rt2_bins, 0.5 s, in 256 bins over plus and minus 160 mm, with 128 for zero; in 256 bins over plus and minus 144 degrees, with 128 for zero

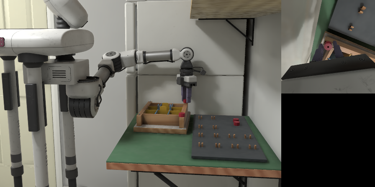R 646 359 970, 0 0 -100, 54 -84 0, 32. Base. Camera 654 -1289 1303, -14 97 -18, 99 14 -1

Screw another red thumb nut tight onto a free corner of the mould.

0 128 128 128 128 128 145 207 128 128 128
